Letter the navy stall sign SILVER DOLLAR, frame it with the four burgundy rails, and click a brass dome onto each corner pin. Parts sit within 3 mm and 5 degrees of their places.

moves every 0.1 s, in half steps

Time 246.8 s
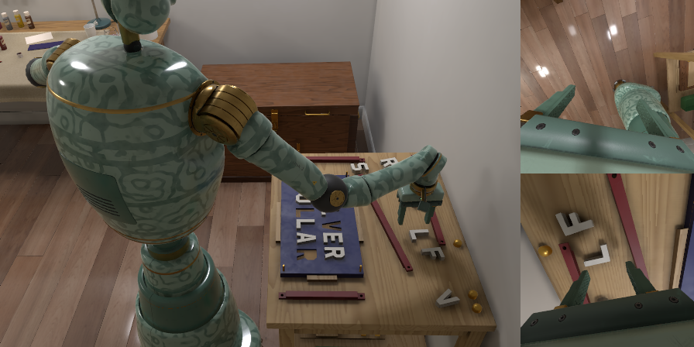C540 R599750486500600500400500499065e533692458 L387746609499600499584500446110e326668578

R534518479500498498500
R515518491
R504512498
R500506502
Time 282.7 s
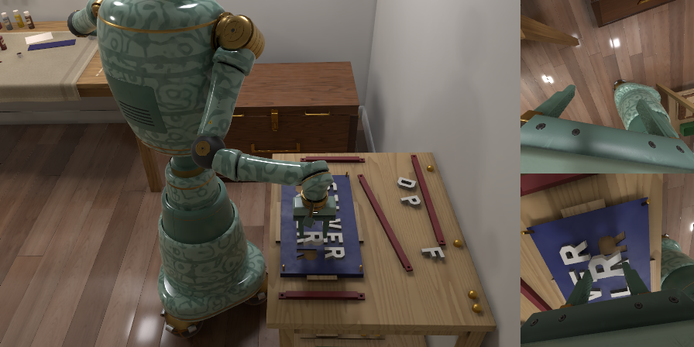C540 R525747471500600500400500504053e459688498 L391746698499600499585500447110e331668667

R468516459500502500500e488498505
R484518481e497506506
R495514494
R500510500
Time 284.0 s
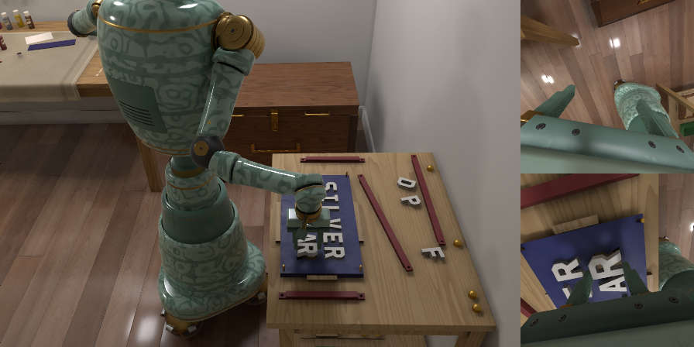C540 R522751467500600500400500504053e458689499 L391746698499600499585500447110e331668667

R498512500
R500512500
R500510500
R500510500
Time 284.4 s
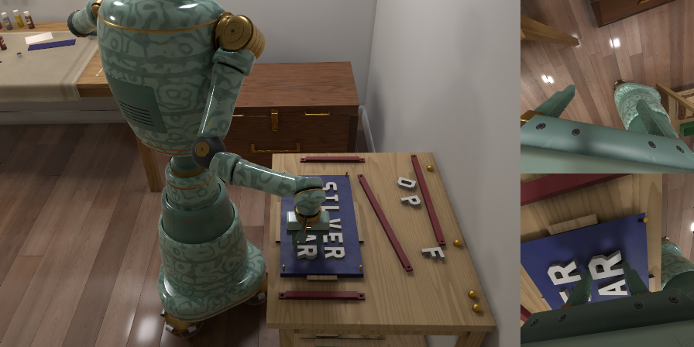C540 R522754467500600500400500504053e458690500 L391746698499600499585500447110e331668667

R500510500
R500508500
R500504500
hold
R500500500
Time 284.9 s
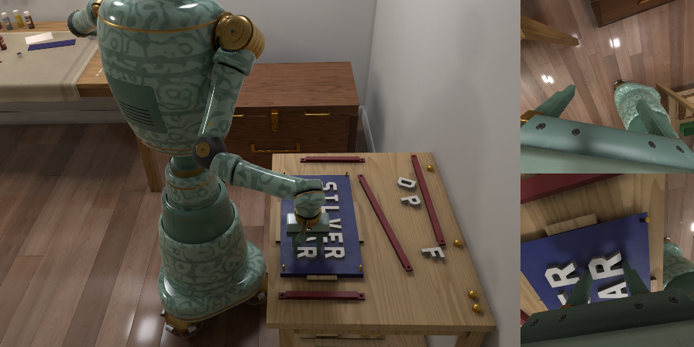C540 R522756467500600500400500504053e459691501 L391746698499600499585500447110e331668667

hold
R500500500500500500510
R500500500500500500509
hold
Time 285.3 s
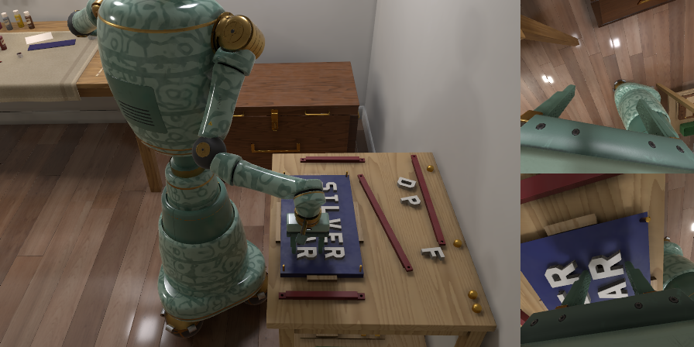C540 R522756467500600500400500504062e459691501 L391746698499600499585500447110e331668667

hold
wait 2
R502474502500502500500
R509452507500506500488
R526456520500518500500e507492489
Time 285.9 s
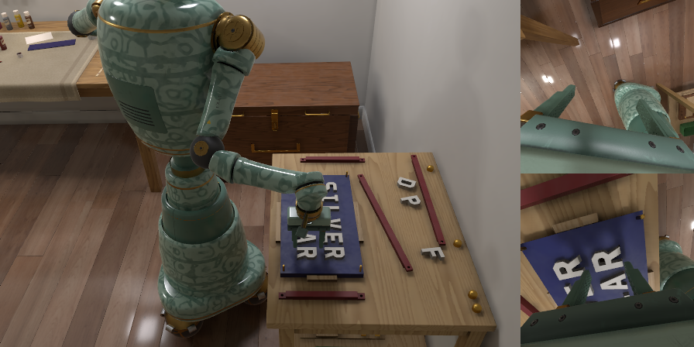C540 R523750468500600500400500508050e458689499 L391746698499600499585500447110e331668667

R543474534500530500500e524504494
R552488544500536500500e534510497
R554496546500536502500e540514501
R554498546500538500500
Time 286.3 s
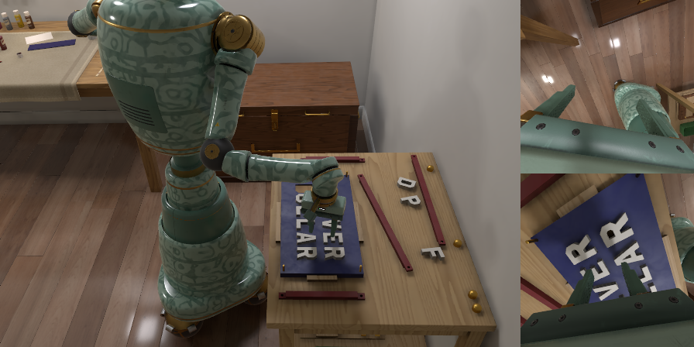C540 R535747477500600499406500533050e464691498 L391746698499600499585500447110e331668667

R556500545500538500500
R554500546500538500500
R554500546502538500500
R554500544502538500500e549516510
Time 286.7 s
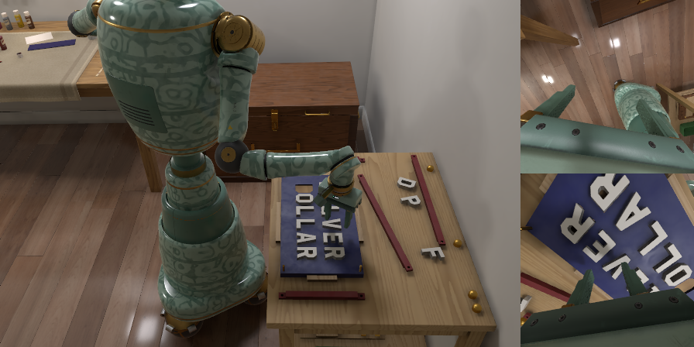C540 R547747487500600500419500559050e474693499 L391746698499600499585500447110e331668667

R556498545500538500500e553518513
R554498546500538500500e551514514
R554500544500538500500e552512516
R554500544500538500500e554512517
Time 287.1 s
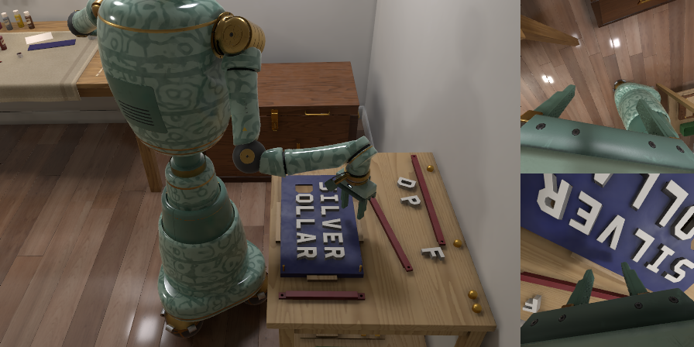C540 R559748496500600500439500579050e485697501 L391746698499600499585500447110e331668667

R554498546500538500500e554510519
R554498546500538500500e554508521
R556498545500538500500e554506525
R554500544500536500500e555506527
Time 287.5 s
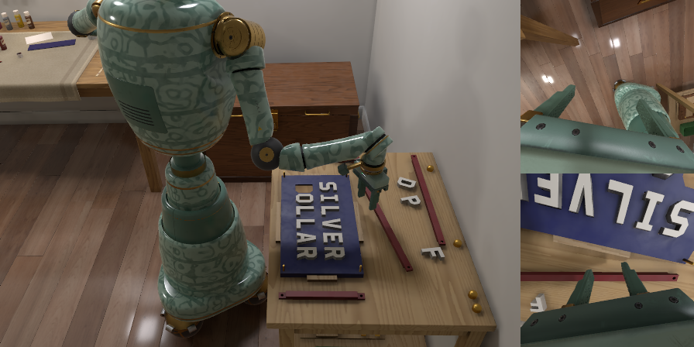C540 R571747506500600500464500593050e497699506 L391746698499600499585500447110e331668667

R554498546500538500500e553504530
R554498546500538500500e553504532
R554498546500536500500e553500534
R552500544500536498500e551498536
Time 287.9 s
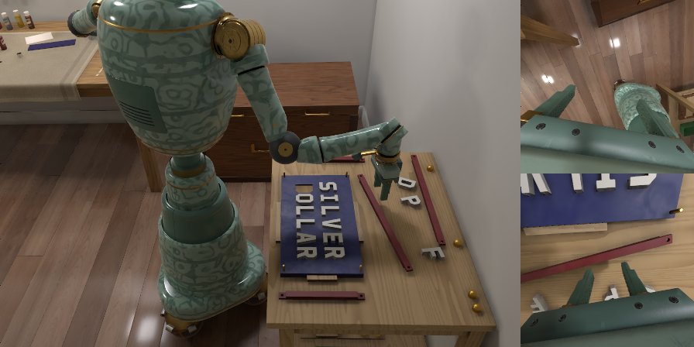C540 R583747516499600500491500600050e510699513 L391746698499600499585500447110e331668667

R554498544500538498500e551496538
R554498544500538500500
R554498546500538500500
R554500546500538498500
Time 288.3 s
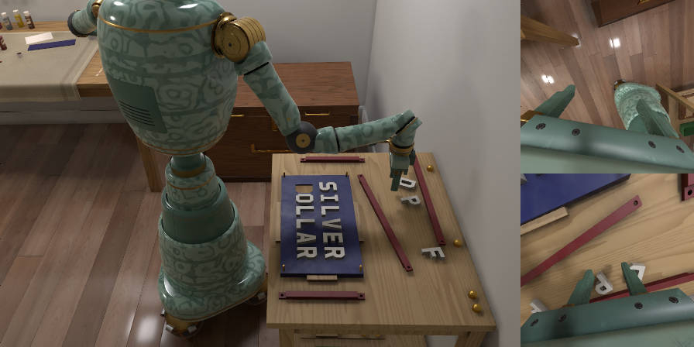C540 R595747525499600500520500598050e521697521 L391746698499600499585500447110e331668667

R554500546500536498500
R552500542500534498500
R545506538500532500500
R533516529502524500500
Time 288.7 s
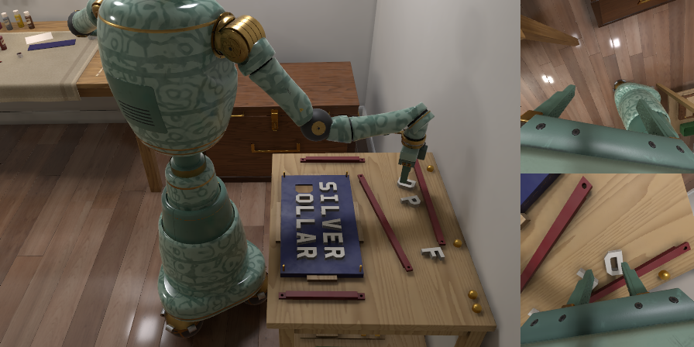C540 R604748533499600499541501591050e532693530 L391746698499600499585500447110e331668667

R522524518502514498500
R509522507500506498500
R504514502
hold
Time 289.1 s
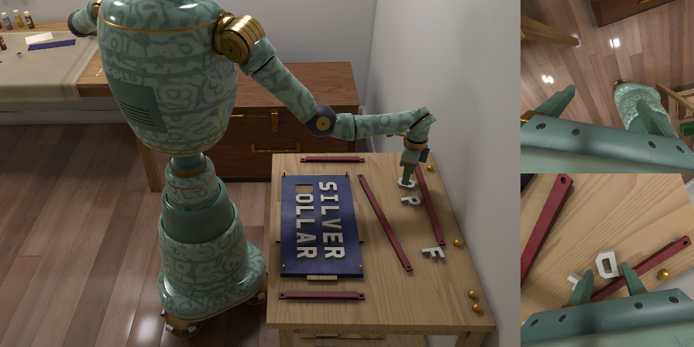C540 R607753535500600500547500588050e535691533 L391746698499600499585500447110e331668667

R500502498
hold
R498500500
hold
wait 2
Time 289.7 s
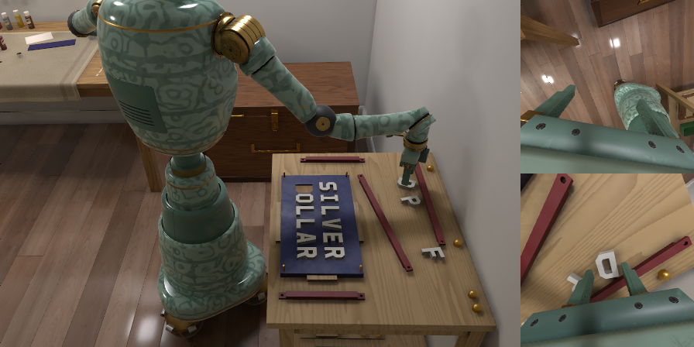C540 R607753535500600500547500588050e535691532 L391746698499600499585500447110e331668667

R500512498
R500524498
R500528498
R500524498
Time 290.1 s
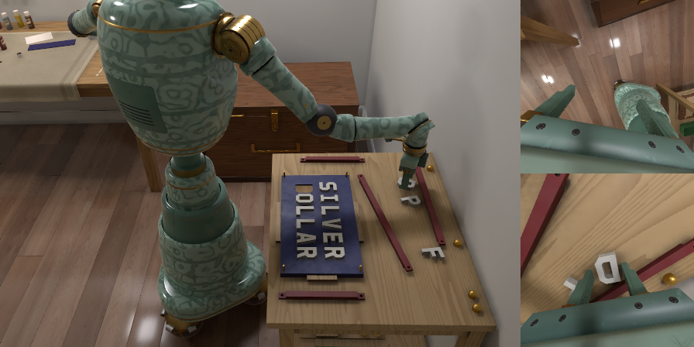C540 R607758535500600500547500588050e536691533 L391746698499600499585500447110e331668667

R500514500
hold
R500498500
R500498500500500500460
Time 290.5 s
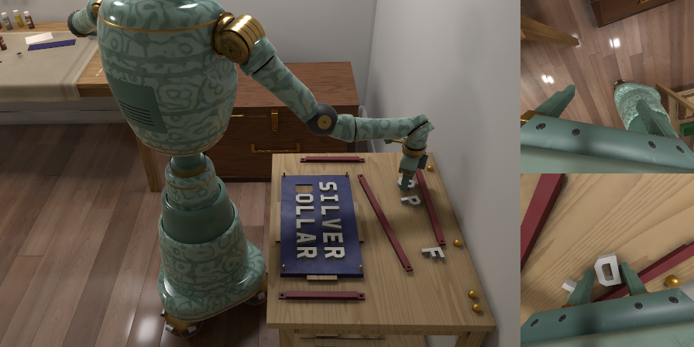C540 R607759535500600500547500588047e536691533 L391746698499600499585500447110e331668667

R500500500500502500460
R500500500500502500463
hold
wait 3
Re501494486
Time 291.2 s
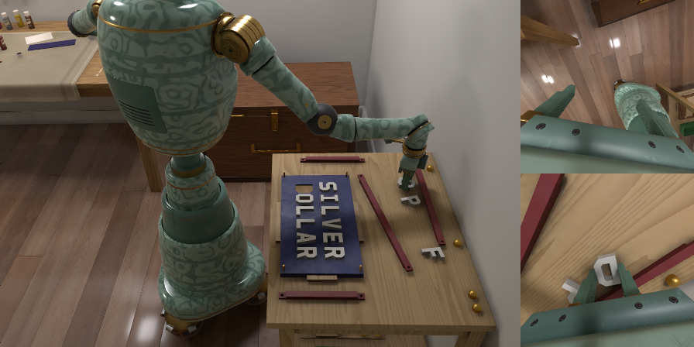C540 R607759535500600500548500588037e536691533 L391746698499600499585500447110e331668667

Re502490478
R498486498502498500500
R498464498
R478450500500496500500
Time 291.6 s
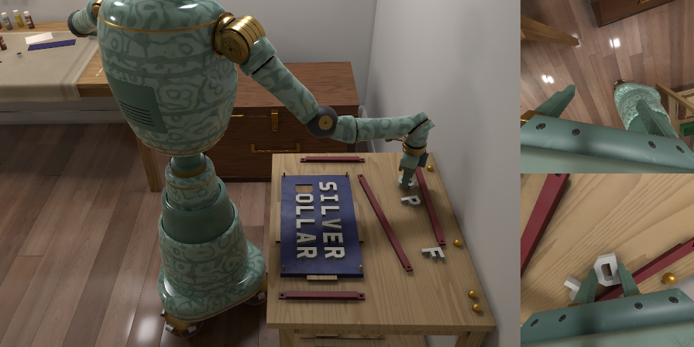C540 R607756535500600500547499588037e535690529 L391746698499600499585500447110e331668667

R444448499500492502500e448526456
R415460495500488502500e425536448
R399478493500484502500
R393492491500482502500
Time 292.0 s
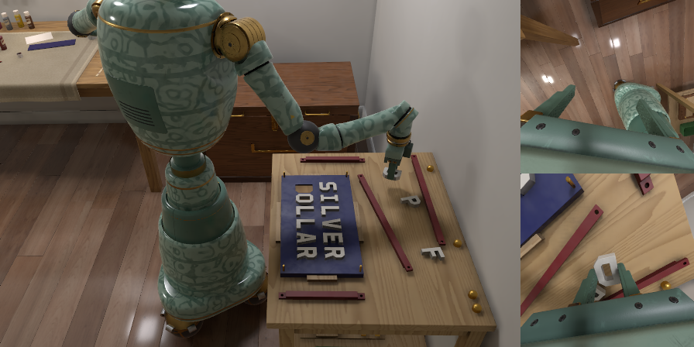C540 R594747535501600500541499591037e521697519 L391746698499600499585500447110e331668667

R389498492500482502500
R389500494500484502500
R391500493500484502500e405512470
R389500494500482502500e403508472
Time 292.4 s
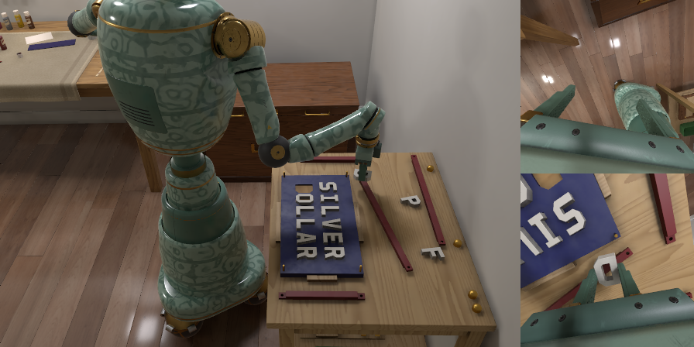C540 R568746534501600500528500596037e499701511 L391746698499600499585500447110e331668667

R391500493500484502500e403500474
R389502494500484502500e400494479
R389500494500482502500e396488485
R391500493500482502500e397484491
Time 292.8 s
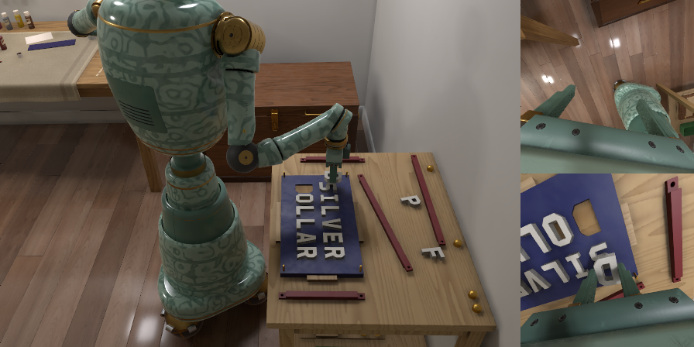C540 R545746533501600500515500599037e477701507 L391746698499600499585500447110e331668667

R399500495500484502500e399480497
R415506495500488502500e412480504
R439514495500492502500e434486508
R464518497500494502500
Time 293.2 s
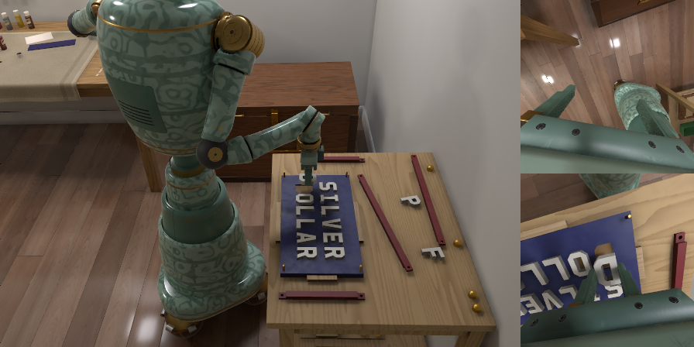C540 R527747532500600500506500600037e459697508 L391746698499600499585500447110e331668667

R486518499
R498514498
R500510500
hold
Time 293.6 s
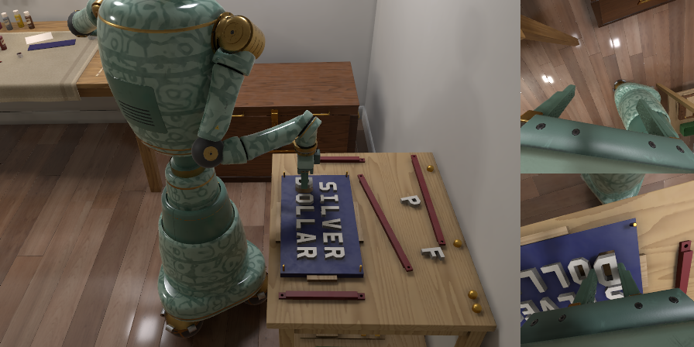C540 R525751532499600500504500600037e457697509 L391746698499600499585500447110e331668667

R500502500
hold
hold
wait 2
R500504500
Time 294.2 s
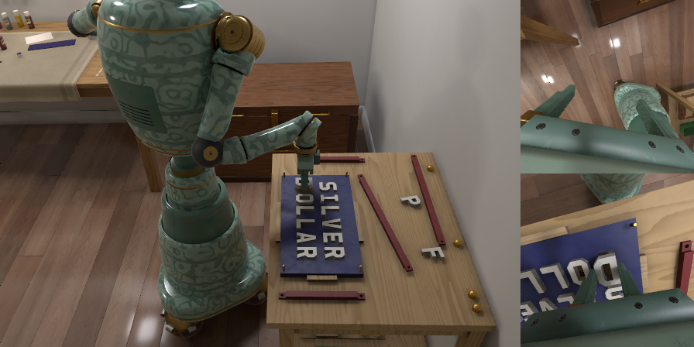C540 R525751532499600500505500600037e457697509 L391746698499600499585500447110e331668667

R502510498
R502514498
R500514500
R500512500
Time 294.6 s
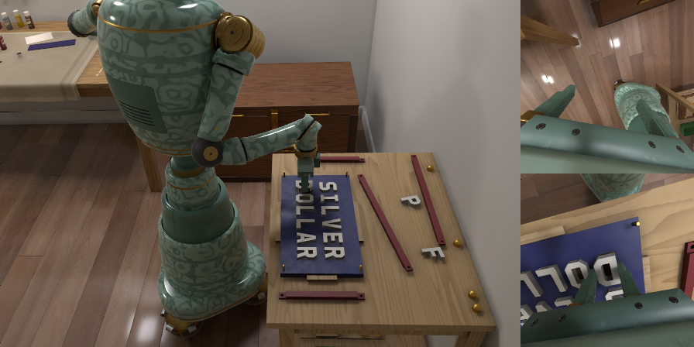C540 R525754531499600500505500600037e456697510 L391746698499600499585500447110e331668667

R500510500
R500510500
R500508500
R500504500
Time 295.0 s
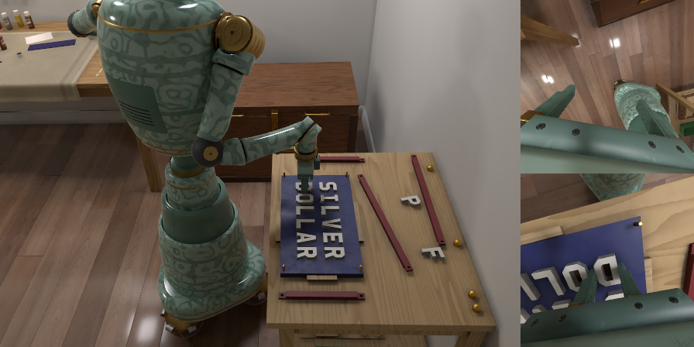C540 R525756531499600500504500600037e456698510 L391746698499600499585500447110e331668667

hold
hold
R500500500500500500510
R500500500500500500508
hold
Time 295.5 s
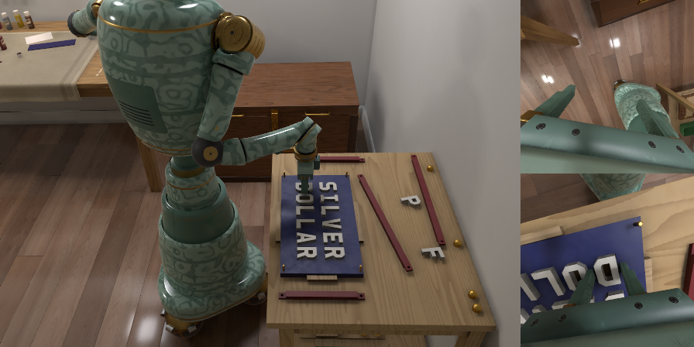C540 R525756532499600500504500600047e456698511 L391746698499600499585500447110e331668667

hold
hold
hold
R502476502
R507456509500500500485
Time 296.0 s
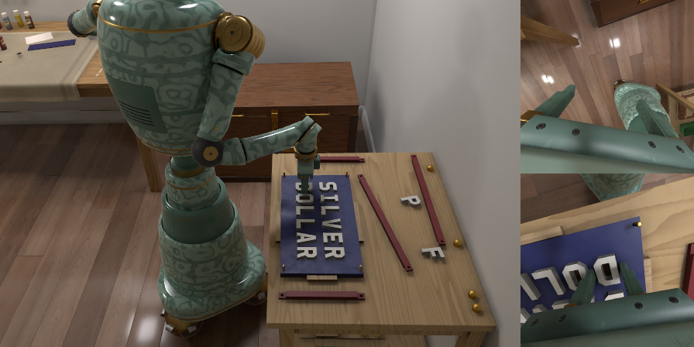C540 R525754532500600500505500600045e457698510 L391746698499600499585500447110e331668667

R525460538e541518505
R546474566e570536522
R559488581e585542535
R562496587500502500500e588540545
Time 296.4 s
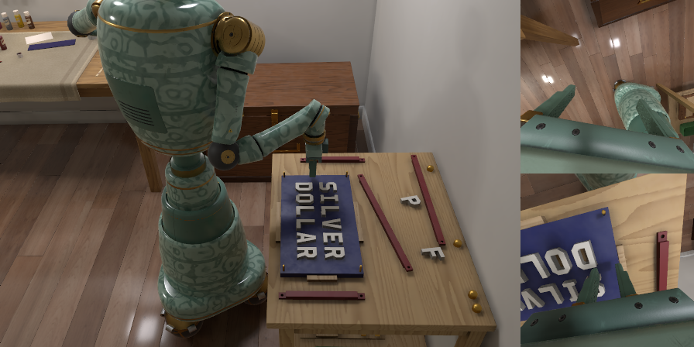C540 R534748544499600500505500600030e469703513 L391746699499600499585500447110e331668667

R560498589e587536555
R560498587e581530559
R557504581
R550510572
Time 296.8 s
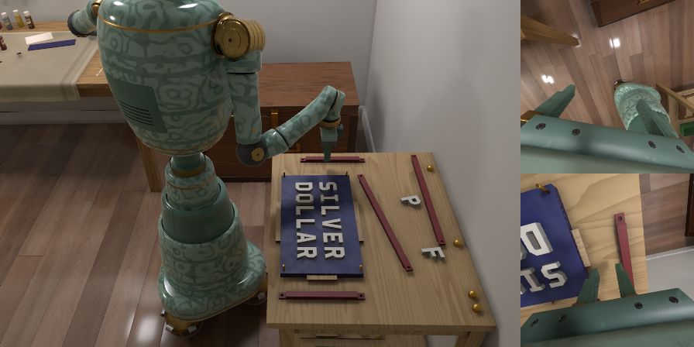C540 R547748562499600500506500600030e488710525 L391746698499600499585500447110e331668667

R534520549500502498500
R519526529
R507522511
R502514504
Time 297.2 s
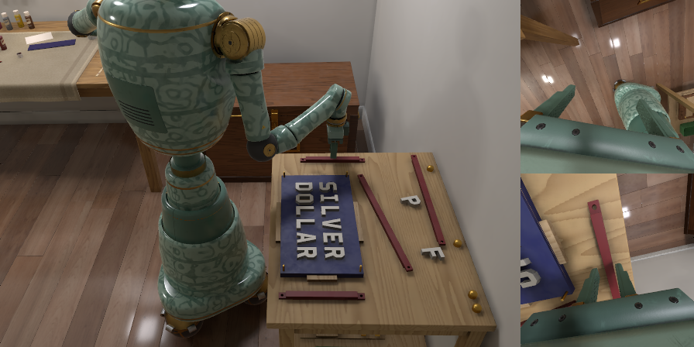C540 R552753570500600499506501600030e493711531 L391746698499600499585500447110e331668667

R500506500
hold
hold
hold
hold
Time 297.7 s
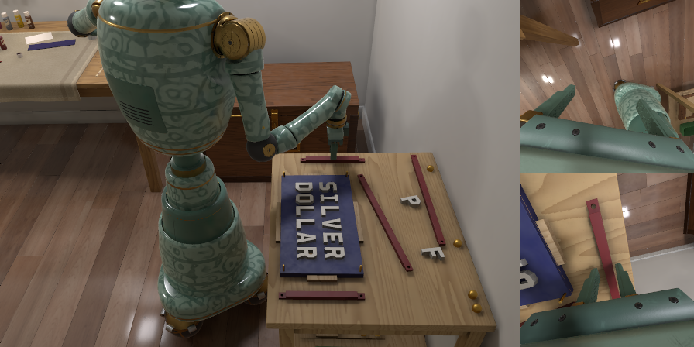C540 R552754570500600500506500600030e493711531 L391746698499600499585500447110e331668667

R500514500
R500526502
R500528502
R498524500
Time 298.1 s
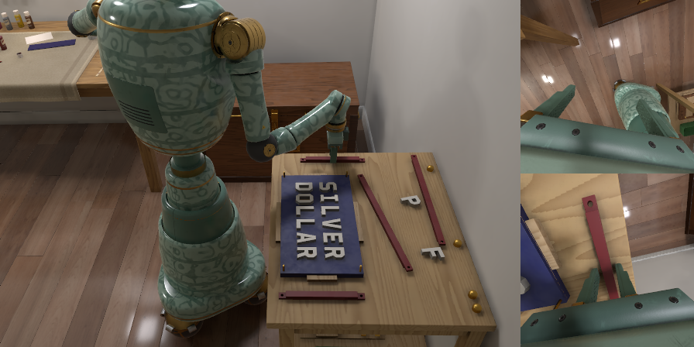C540 R552759570500600500506500600030e493711530 L391746698499600499585500447110e331668667

R498514498
R500504498
hold
R500500500502500500470
hold
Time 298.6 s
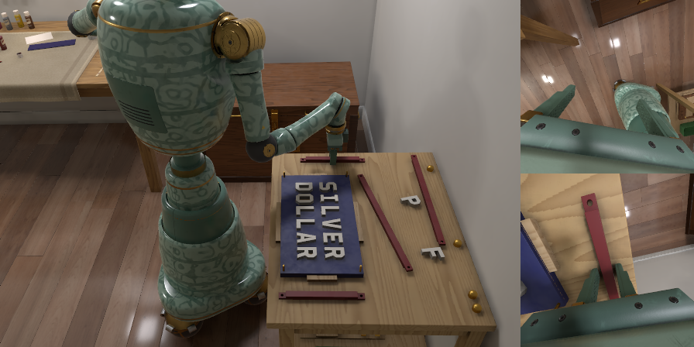C540 R552760570500600500506500600021e493711530 L391746698499600499585500447110e331668667

R500498500
hold
hold
hold
R500478500
